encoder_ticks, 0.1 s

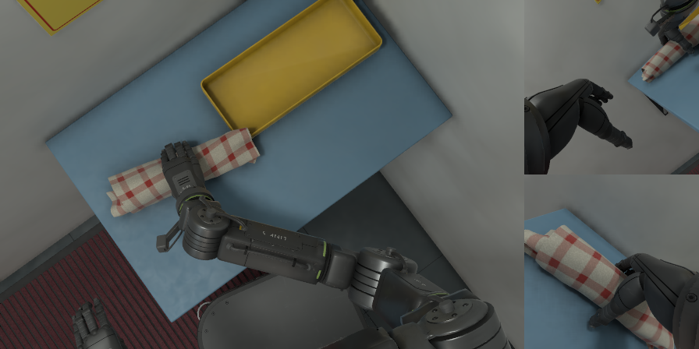R joints 12 2 -52 89 -28 -66 57, 466 47 27, 19 1 -98, 98 2 19, 81, tips 13 -10 103, 17 89 104, 4 89 105, -11 90 102, -24 88 86. L joints -36 65 -43 136 -62 -67 104, 268 253 91, 45 8 -89, -89 -8 -46, 75, tips 13 5 105, 17 -82 106, 3 -83 105, -11 -83 102, -23 -82 89. Torso joints 872. Base. Camera 257 -40 1296, 12 -4 -99, -40 -92 -1
2186,2070,1460,3066,1729,1297,2701,81,13,-10,103,17,89,104,4,89,105,-11,90,102,-24,88,86,1643,2782,1558,3593,1344,1281,3228,75,13,5,105,17,-82,106,3,-83,105,-11,-83,102,-23,-82,89,872,0,0,2048

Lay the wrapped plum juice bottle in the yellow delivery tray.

2186,2070,1460,3066,1730,1296,2701,61,13,6,104,17,77,105,3,78,105,-11,78,102,-24,80,90,1643,2782,1558,3593,1343,1280,3227,75,13,5,104,18,-84,106,4,-83,105,-11,-83,103,-24,-82,89,872,0,0,2048
